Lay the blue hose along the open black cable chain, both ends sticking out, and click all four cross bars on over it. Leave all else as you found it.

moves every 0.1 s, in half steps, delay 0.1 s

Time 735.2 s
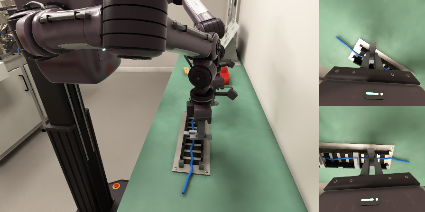C529 R527608391500600501489501401013e490510335 L546608443500600500525500403013e523503505

R474522493 L430498428498556502500
R489514498 L439504439498546502500
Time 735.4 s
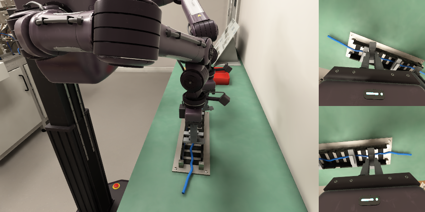C529 R522611390501600500480501402013e488512332 L538607434500600500503500400013e524502499

L450512455500536500500
L468518472500520500500
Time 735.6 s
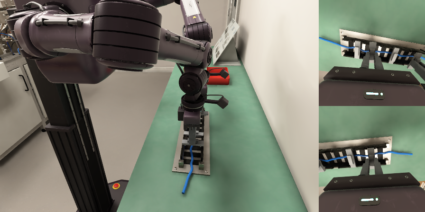C529 R522612389500600500481501402013e488513331 L532608428499600500486500401013e524502493

L485518487
L493512497
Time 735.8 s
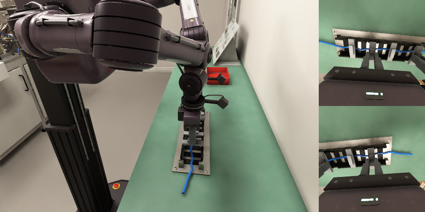C529 R522612389500600500481501402013e488513331 L529611425499600500481500402013e525503489

hold
hold
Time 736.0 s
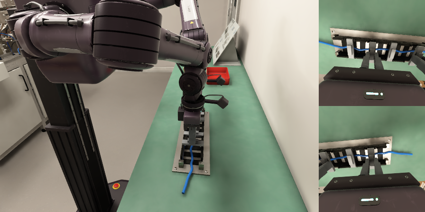C529 R522612389500600500481500402013e488513331 L529612425499600500481500402013e525504488

hold
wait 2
R498498502 L500498502
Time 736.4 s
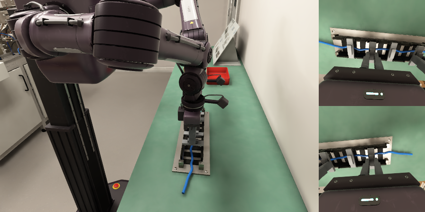C529 R522612389500600500481500402013e488513331 L529612425499600500481500402013e525504488

R499498504 L501498504
hold
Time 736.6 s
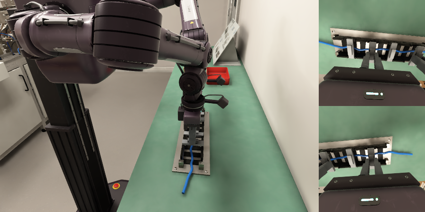C529 R522612390500600500481501402013e488513331 L529612425499600500481500402013e525504488

hold
hold
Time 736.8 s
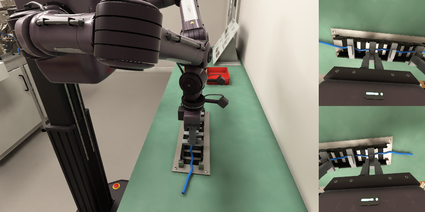C529 R522612390500600500481500402013e488513331 L529612425499600500481500402013e525504489

R496506503 L496506503
R495512505 L495512503
R497510505 L496512503500502498500
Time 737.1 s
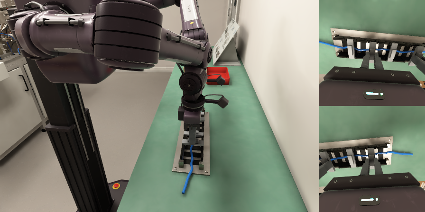C529 R522612390500600500481500402013e488513332 L529612425499600500481500402013e525504489

R498504502 L498506502
L496500503500500500500
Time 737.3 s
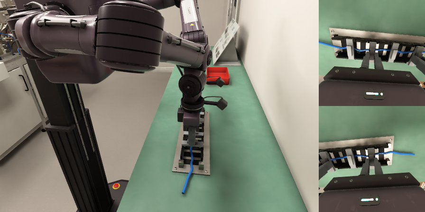C529 R522614390500600500481500402013e488514332 L529614425500600500481500402013e525505488

hold
hold
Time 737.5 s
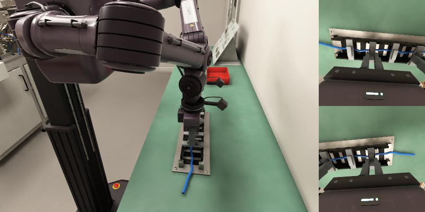C529 R522614390500600500481500402013e488514332 L529614426500600500480500402013e525505489

hold
R498504500 L498504500
R496508499 L496510499e500502492
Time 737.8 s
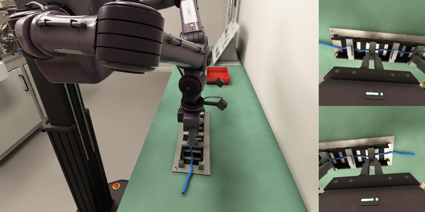C529 R522614390500600500481500402013e488514332 L529614426500600500481500402013e525505489

R496516499 L496518501
R498522500 L498522500
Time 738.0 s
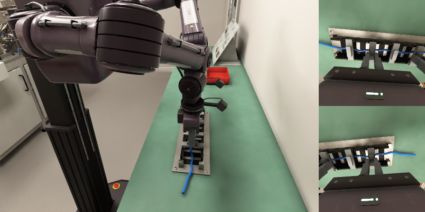C529 R522615390500600500481500402013e488515332 L529615426500600500481500402013e525505488

R498524502e509508513 L498524502
R496528503 L496526503
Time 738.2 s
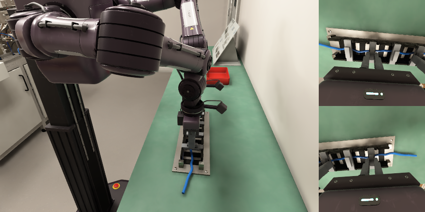C529 R522617390501600500481500402013e489516332 L529617425500600500481500402013e525506487

R496530503 L496530503
R496526503 L496526503
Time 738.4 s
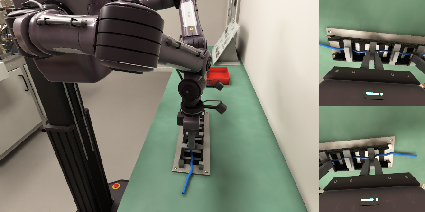C529 R522617390502600500481500402014e489515333 L529617425501600500481500402013e525506487

R496508501 L496508503
R496492501 L496494503
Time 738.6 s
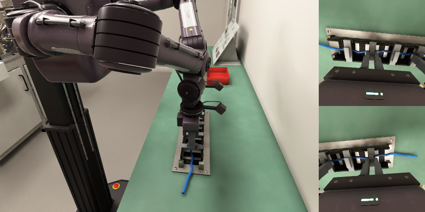C529 R522618390502600500481500402013e489515333 L529618425501600500481500402013e525507487

R496488503 L496490503
hold
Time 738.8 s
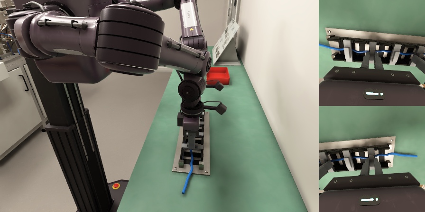C529 R522618390501600500481500402013e489515332 L529618425500600500481500402013e525507487

hold
R496488503500500500522 L496490503500500500522
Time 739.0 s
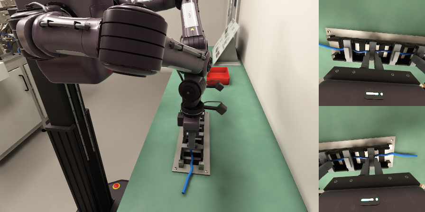C529 R522618390500600500481500402013e489515332 L529618425500600500481500402013e525507487

hold
hold
hold
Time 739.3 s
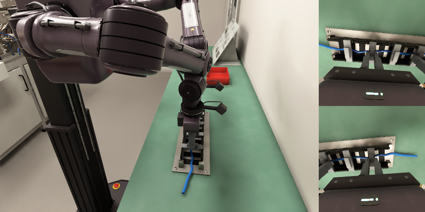C529 R522618390500600500481500402013e489515332 L529618425500600500481500402013e525506487

hold
hold
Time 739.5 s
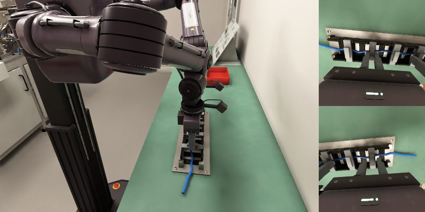C529 R522616390501600501481501402035e489514332 L529617425500600500481500402021e525506487

hold
hold
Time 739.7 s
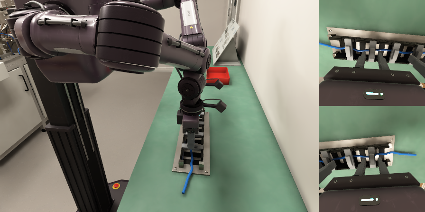C529 R521616390501600500481500402035e489514332 L528616426500600500481500402035e525506488

hold
R498500500
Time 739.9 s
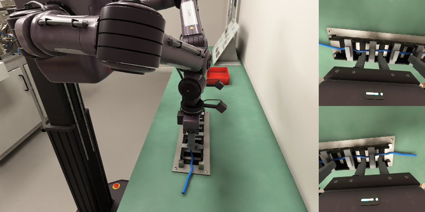C529 R522616390500600500481500402035e489514332 L529616425500600500481500402035e525506487

hold
hold
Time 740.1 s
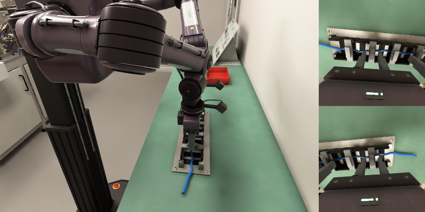C529 R522616390500600500481500402035e489514332 L528616425500600500481500402035e525506487

hold
R495480497 L500480508
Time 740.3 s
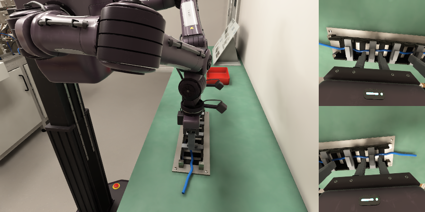C529 R522616390500600500481500402035e489514332 L528616425500600500481500402035e525506487

R490462490 L498462519
R474452473 L491454547
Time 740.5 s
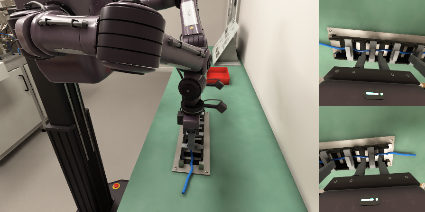C529 R521615390500600500481500402035e488514332 L529615426500600500481500402035e525505488

R456452454 L487456574
R446456437 L489464594
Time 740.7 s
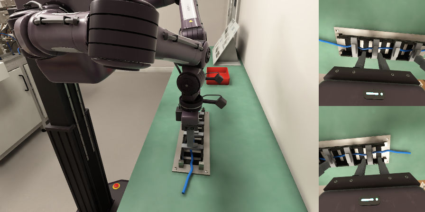C529 R519610387500600500481500402035e485511328 L528610430500600500481500402035e524502494

R441464430 L489472604e471476596
R444472434 L487476609e461478600
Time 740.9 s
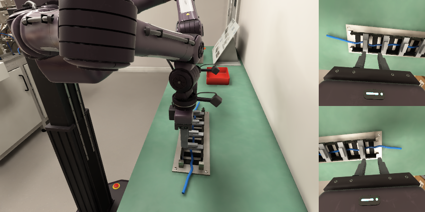C529 R514605380501600501481501402035e477509321 L527606441500600500481500402035e522499505

R452476443 L487478607
R465482458e450492475 L487480598e451512600
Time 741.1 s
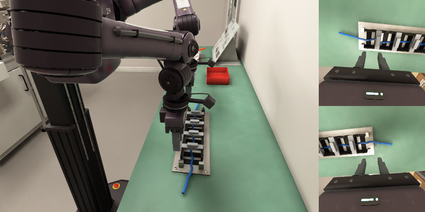C529 R507602372501600501481501402035e468508315 L525603452500600500481500402035e517496516

R476488472e471486488 L489484586e450522588
R487494486 L493488565
